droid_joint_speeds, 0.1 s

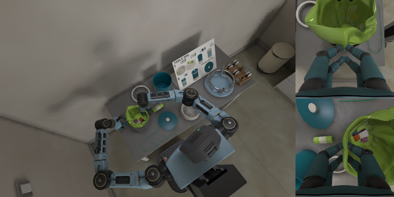R joints 78 -2 -76 67 73 -99 -23, 485 71 184, 0 0 -100, 0 100 0, 0, tips 19 -7 133, 19 8 133, -19 8 133, -19 -7 133. L joints 74 67 -75 96 111 -77 25, 484 251 197, 0 -50 -86, -100 0 0, 0, tips 18 6 133, 19 -9 133, -19 -5 132, -19 4 132. Torso joints 669. Base. Camera 91 176 1313, 38 -14 -91, -52 -85 -9

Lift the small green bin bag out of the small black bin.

[0.00, 0.00, 0.00, 0.00, 0.00, 0.00, 0.00, 1.00, 0.000, 0.000, 0.000, 0.000, 0.000, 0.000, 0.000, 0.000, 0.000, 0.000, 0.000, 0.000, 0.00, 0.00, 0.00, 0.00, 0.00, 0.00, 0.00, 1.00, 0.000, 0.000, 0.000, 0.000, 0.000, 0.000, 0.000, 0.000, 0.000, 0.000, 0.000, 0.000, 0.000, 0.000, 0.000, 0.00]
